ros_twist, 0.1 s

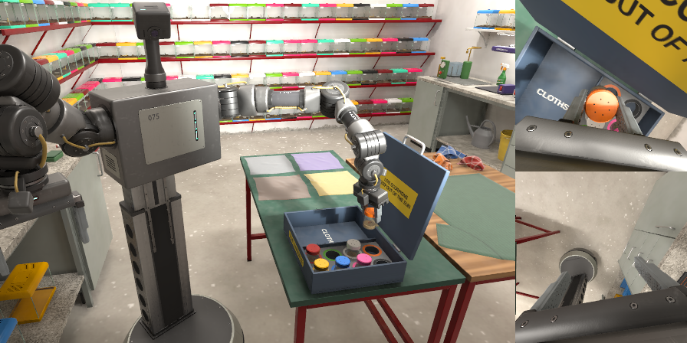R 474 -449 439, 0 0 -100, 0 -100 0, 110. L 576 478 157, 5 25 -97, 98 -20 0, 45. Base. Camera 1059 -509 799, -67 62 -42, 68 73 0

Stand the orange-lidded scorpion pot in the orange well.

right_twist: {linear: {x: 0.000, y: 0.000, z: 0.000}, angular: {x: 0.00, y: 0.00, z: 0.00}}
right_gripper: {position: 0.110}
left_twist: {linear: {x: 0.076, y: -0.044, z: -0.083}, angular: {x: 0.00, y: -0.01, z: -0.09}}
left_gripper: {position: 0.035}
cmd_vel: {linear: {x: 0.000, y: 0.000}, angular: {z: 0.00}}
